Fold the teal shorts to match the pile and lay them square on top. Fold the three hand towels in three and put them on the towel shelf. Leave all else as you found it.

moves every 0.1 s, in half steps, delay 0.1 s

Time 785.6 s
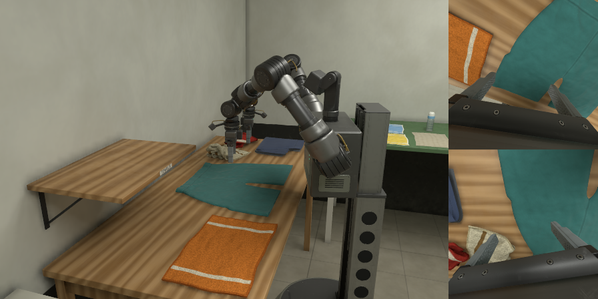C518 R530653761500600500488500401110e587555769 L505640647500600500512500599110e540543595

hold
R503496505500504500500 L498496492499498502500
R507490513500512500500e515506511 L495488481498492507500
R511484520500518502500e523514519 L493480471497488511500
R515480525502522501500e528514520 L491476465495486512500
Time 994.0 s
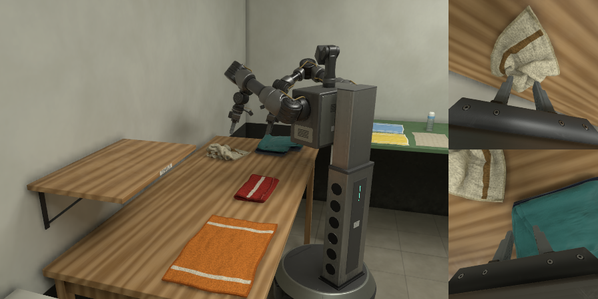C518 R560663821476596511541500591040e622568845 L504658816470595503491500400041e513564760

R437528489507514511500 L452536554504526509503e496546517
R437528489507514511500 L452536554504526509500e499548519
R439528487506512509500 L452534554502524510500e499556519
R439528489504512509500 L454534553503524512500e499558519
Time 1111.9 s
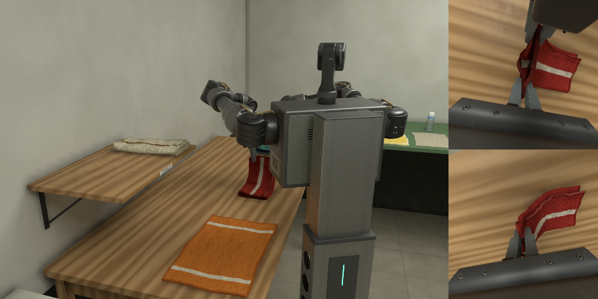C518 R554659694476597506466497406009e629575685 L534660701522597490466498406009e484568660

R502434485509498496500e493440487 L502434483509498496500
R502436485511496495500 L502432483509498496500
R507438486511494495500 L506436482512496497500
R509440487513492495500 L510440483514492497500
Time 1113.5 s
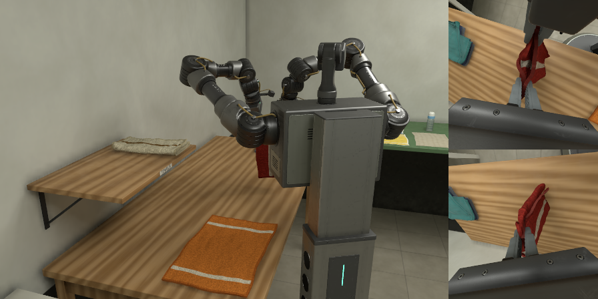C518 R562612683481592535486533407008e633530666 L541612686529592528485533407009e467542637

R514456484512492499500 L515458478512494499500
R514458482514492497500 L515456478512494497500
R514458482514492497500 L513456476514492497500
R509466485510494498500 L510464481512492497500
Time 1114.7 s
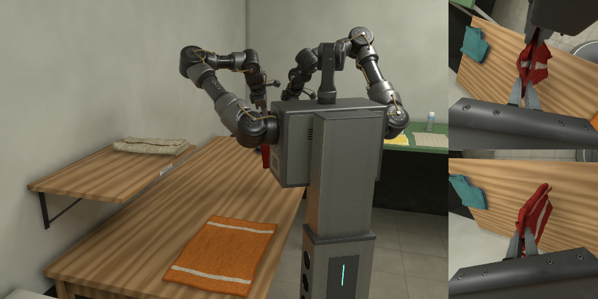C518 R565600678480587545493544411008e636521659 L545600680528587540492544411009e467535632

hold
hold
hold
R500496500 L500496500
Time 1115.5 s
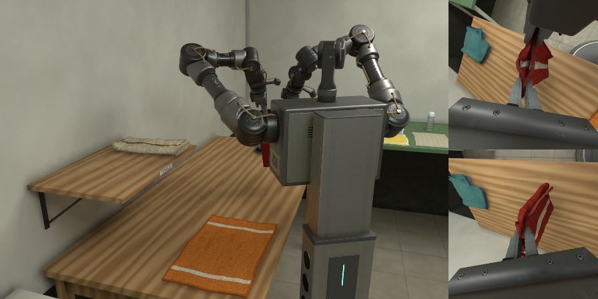C518 R566596678480587544493544410008e637516658 L545596680528587540492544410009e467530632

R500444500e503450495 L500444498e501450496
R500448500e501452498 L500450500e501452498
R500456500e500456500 L500456500e500456500
R500458500e500456500 L500458500e500458502
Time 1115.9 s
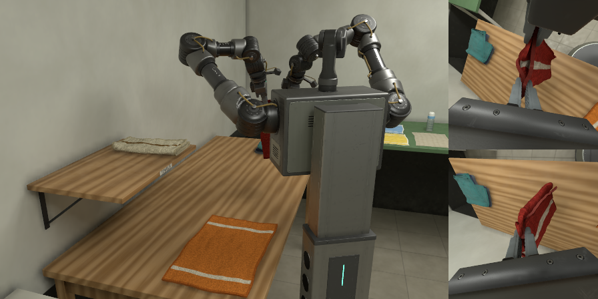C518 R566585678480587544493544410008e637506658 L545585680528587540492544411009e467520631

R500458500e500456500 L500458500e500456500
R500454500e502454500 L500454500e500454500
R500454498e502454500 L500452500e500454500
R501454498e502456500 L500454500e500456500
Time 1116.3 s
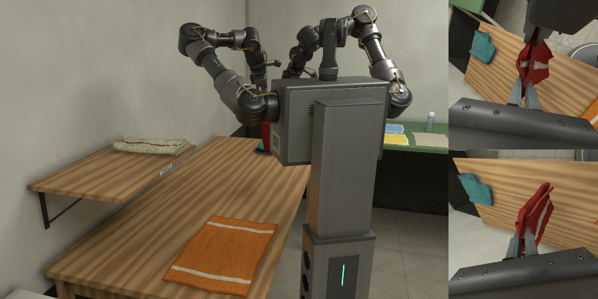C518 R566576678480587544493544410008e637497658 L545576680528587540492544410009e467511631

R500458500e500458500 L500458500e500458500
R500460502e500458500 L500460500e500458500
R500464500e499460502 L500464500e500460502
R500472500e497464505 L500472500e499464504
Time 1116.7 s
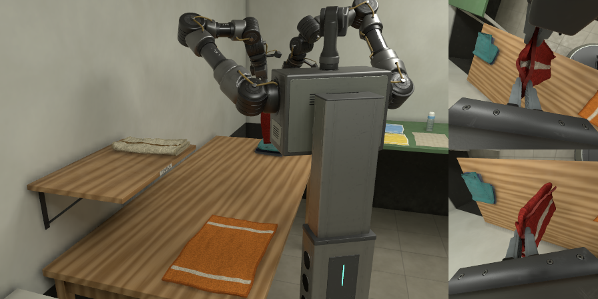C518 R566568678480587544493544410008e637489658 L545568680528587540492544410009e467502631

R500484500e497478505 L500484500e499478504
Re500492502
L500500500
hold
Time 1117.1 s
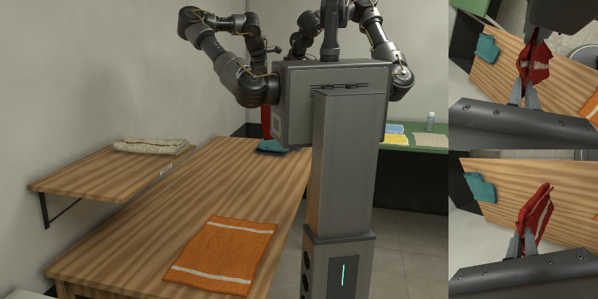C518 R566565678480587544493544410008e636486659 L545565680528587540492544410009e467500632

hold
R501498498
B500500501
B500500505
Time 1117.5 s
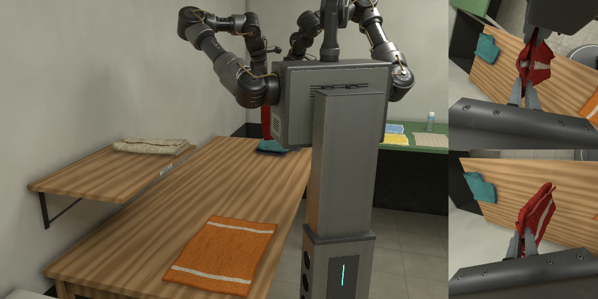C518 R566565678480587545493544410008e636486659 L545565680528587540492544410009e467500632

R500500500 B500500513
B500500523
B500500532
L495498497 B500500539
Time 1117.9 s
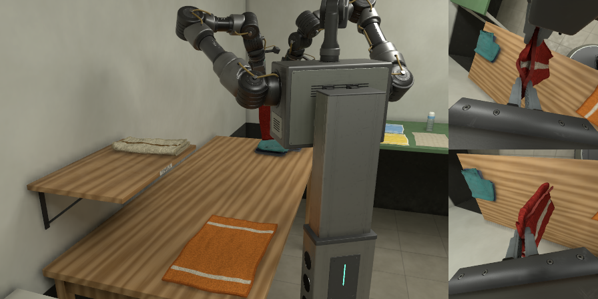C518 R561565677478587544497544410008e631486661 L540565678526587542496544410009e464500625

B500500546
R498498499500498500500 B500500552
B500500559
R500500498 B500500565
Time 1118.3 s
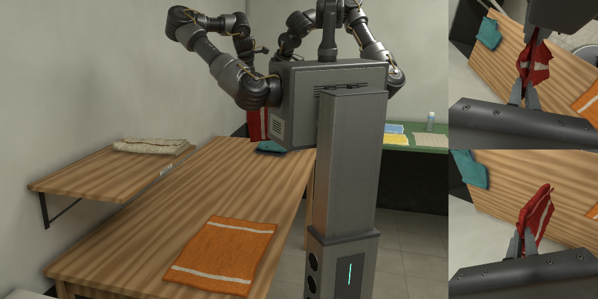C518 R545565672472587540509544411008e616486667 L525565670520587545509544411009e456500605

L498500499500498500500 B500500570
B500500574
B500500579
R500498498 B500500581
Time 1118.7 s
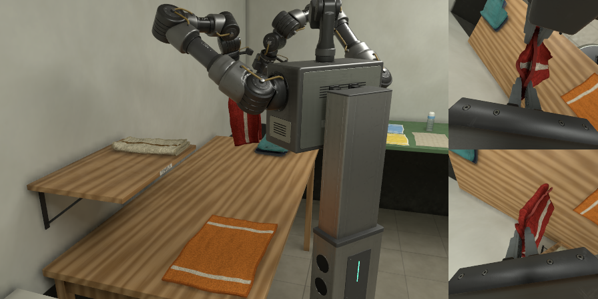C518 R524565661464587533528544415008e594486671 L504565654510587548527544415008e451500576

B500500584
B500500586
B500500586
L500498498 B500500586
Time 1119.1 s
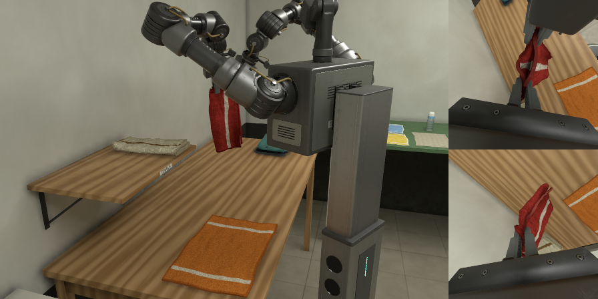C518 R503565643457587523548544424008e568486669 L485565631498587549548544424008e453500542

B500500585
B500500584
B500500582
B500500576
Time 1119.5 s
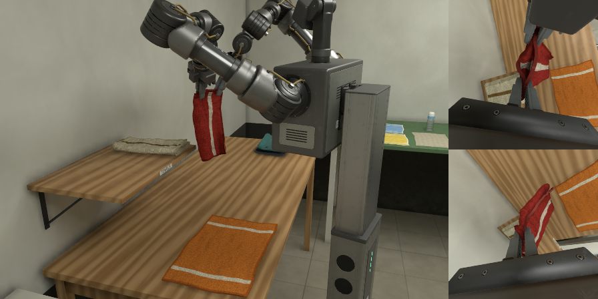C518 R486565619453587512565544438008e544486661 L472565604486587547565544438008e463500510

B500500572
B500500568
B500500563
B500500558
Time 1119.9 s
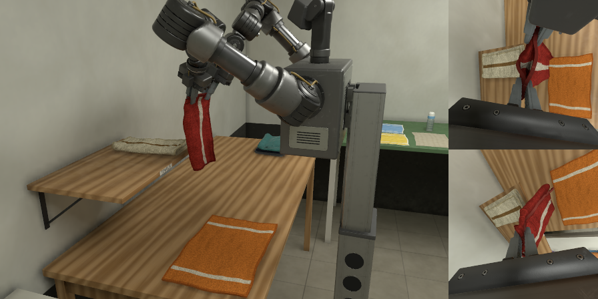C518 R477565595451587501578544455008e526486650 L467565577476587543577544454008e477500486

L502500501 B500500551
B500500543
R501500504 B500500536
L499498504 B500500528
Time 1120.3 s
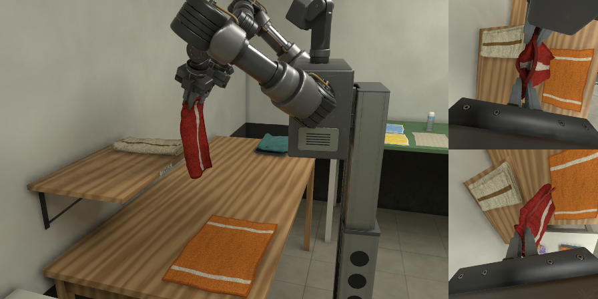C518 R475565581451587495582544464008e515486641 L467565562471587540582544464008e488500472

B500500519
B500500511
R501500504 L501500504 B503500504
B514500500
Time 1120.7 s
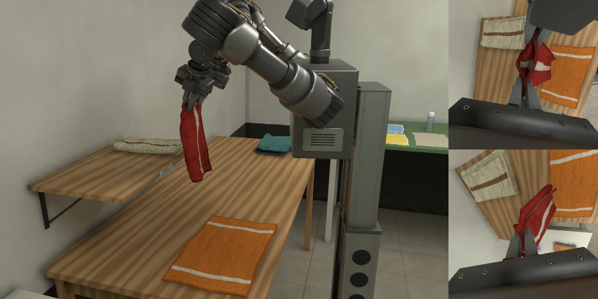C518 R474565576452587493584544469008e512486639 L467565556469587538584544468008e492500469

B528500499
B537500499
B535500500
B522500500
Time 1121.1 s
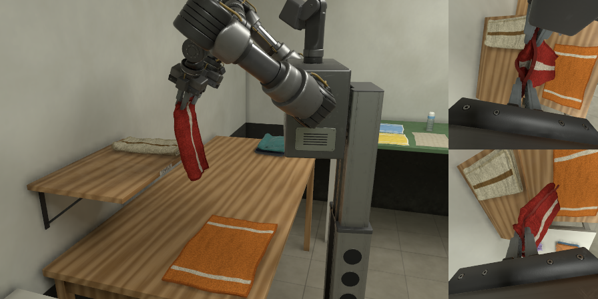C518 R463565578451587493584544469008e499486641 L456565558468587538584544468008e479499471

hold
L526490496
hold
hold
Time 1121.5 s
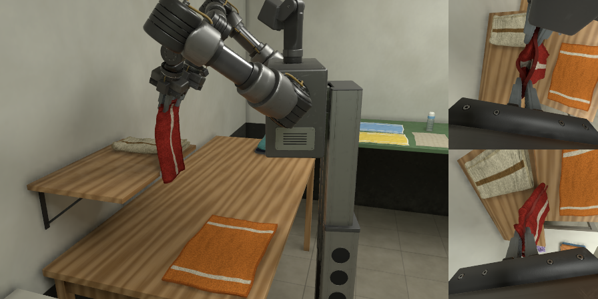C518 R458565578452587493584544469008e498485641 L451565559469587538584544468008e477499471

hold
hold
hold
hold
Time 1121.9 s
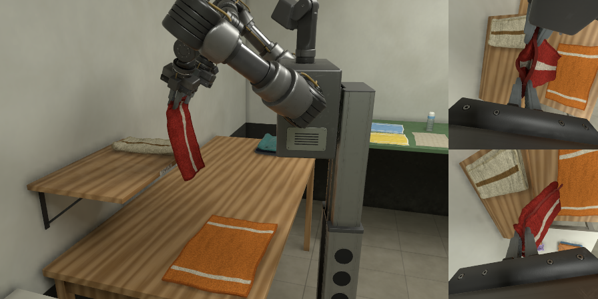C518 R460565578451587493584544469008e497486641 L453565558468587538584544468008e477500471

hold
hold
R514494498 L514494498
hold
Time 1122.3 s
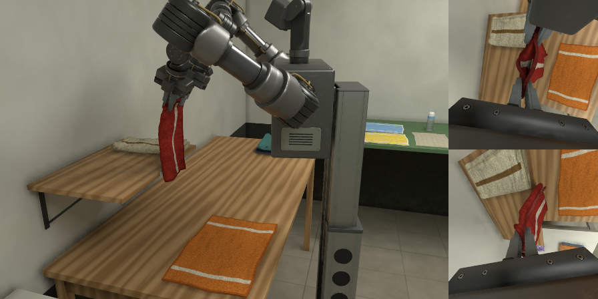C518 R460565578451587493584544469008e497486641 L453565558468587538584544468008e477500471

hold
hold
hold
hold
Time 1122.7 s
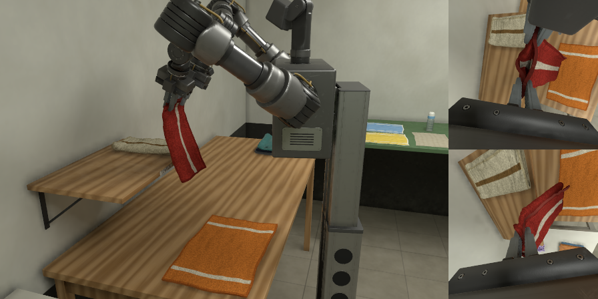C518 R458566578452587493584544469008e497486641 L451566559469587538584544468008e477500471

hold
hold
hold
R496502501
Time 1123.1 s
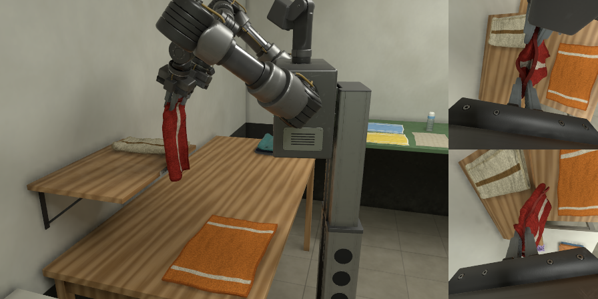C518 R459565578451587493584544469008e497486641 L452565559468587538584544468008e477500471

hold
hold
hold
hold
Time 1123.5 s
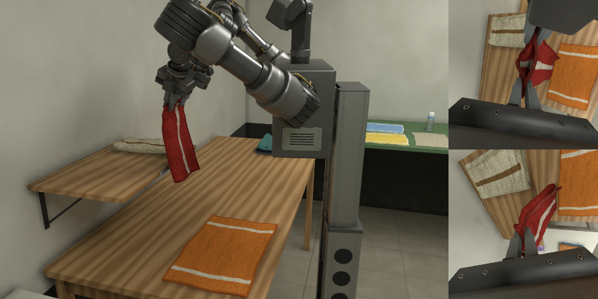C518 R459565578452587493584544469008e497486641 L452565559469587538584544468008e477500471

hold
hold
hold
hold
